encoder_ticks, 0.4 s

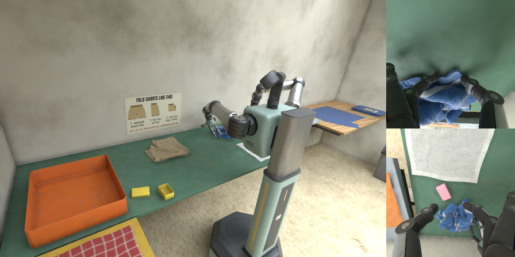R joints 140 55 -126 134 -75 19 64, 414 -268 186, 9 1 -100, -16 99 0, 49, tips 0 -34 145, 23 103 129, 0 33 147, -23 103 129. L joints 93 -15 -141 33 -30 55 -19, 673 -111 18, -8 -37 -93, 98 -18 -1, 41, tips 0 29 144, 23 -102 130, 0 -30 146, -23 -103 129. Torso joints 666. Base. Camera -651 1030 830, 75 -52 -42, -54 -84 7
3639,2678,616,3572,1198,2261,2776,49,0,-34,145,23,103,129,0,33,147,-23,103,129,3102,1877,447,2421,1711,2670,1831,41,0,29,144,23,-102,130,0,-30,146,-23,-103,129,666,0,0,2048

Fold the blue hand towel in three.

3639,2678,616,3573,1198,2262,2777,50,0,-35,145,23,103,129,0,33,147,-23,102,130,3098,1875,443,2416,1712,2675,1832,0,0,13,140,23,-95,136,0,-5,139,-23,-95,136,666,0,0,2048
